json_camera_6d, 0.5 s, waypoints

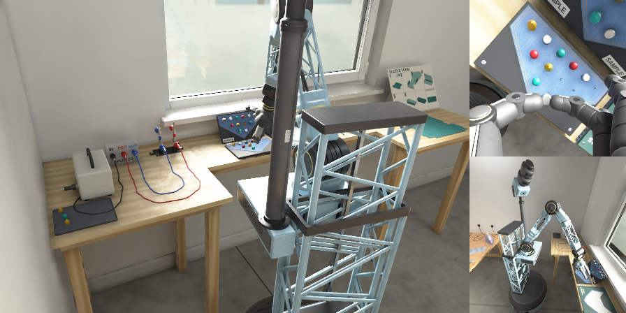R 117 -85 1725, -19 75 63, 41 -53 75, 8, tips 0 -19 158, 30 95 176, 0 13 161, -30 96 176. Base. Camera 773, 3 -89 -46
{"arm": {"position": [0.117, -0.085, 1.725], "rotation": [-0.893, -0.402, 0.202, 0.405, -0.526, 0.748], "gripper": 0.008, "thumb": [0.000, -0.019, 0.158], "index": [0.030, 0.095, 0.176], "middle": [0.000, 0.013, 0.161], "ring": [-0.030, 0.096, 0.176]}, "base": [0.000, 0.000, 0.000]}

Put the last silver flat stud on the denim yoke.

{"arm": {"position": [0.126, -0.080, 1.740], "rotation": [-0.892, -0.404, 0.200, 0.406, -0.526, 0.748], "gripper": 0.000, "thumb": [0.000, -0.013, 0.155], "index": [0.030, 0.095, 0.176], "middle": [0.000, 0.004, 0.156], "ring": [-0.030, 0.096, 0.176]}, "base": [0.000, 0.000, 0.000]}
